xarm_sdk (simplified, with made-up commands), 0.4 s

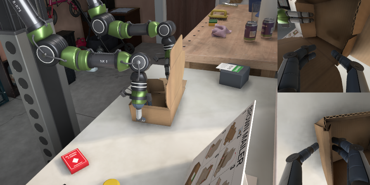R 527 -110 33, -1 30 -95, -5 95 30, 30, tips 0 -20 143, 12 27 147, -12 28 147. L 579 101 104, 26 -73 -64, 2 66 -75, 39, tips 0 28 145, 12 -28 146, -12 -28 146. Base. Camera 881 -861 607, -39 78 -49, 91 40 -8
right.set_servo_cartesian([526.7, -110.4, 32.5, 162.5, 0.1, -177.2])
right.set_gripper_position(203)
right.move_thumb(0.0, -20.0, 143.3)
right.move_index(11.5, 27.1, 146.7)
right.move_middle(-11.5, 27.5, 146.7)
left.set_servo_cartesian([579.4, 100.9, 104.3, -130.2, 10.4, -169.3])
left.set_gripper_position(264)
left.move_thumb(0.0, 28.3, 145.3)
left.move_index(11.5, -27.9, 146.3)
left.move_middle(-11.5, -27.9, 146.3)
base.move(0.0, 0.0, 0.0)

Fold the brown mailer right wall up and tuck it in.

right.set_servo_cartesian([529.2, -115.6, 32.7, 159.2, 0.4, -177.2])
right.set_gripper_position(97)
right.move_thumb(0.0, -8.2, 139.1)
right.move_index(11.5, 9.1, 140.7)
right.move_middle(-11.5, 8.4, 140.7)
left.set_servo_cartesian([578.6, 99.6, 88.7, -128.6, 9.7, -169.5])
left.set_gripper_position(475)
left.move_thumb(0.0, 59.0, 146.1)
left.move_index(11.5, -28.2, 146.3)
left.move_middle(-11.5, -28.2, 146.4)
base.move(-0.1, -0.2, 0.0)
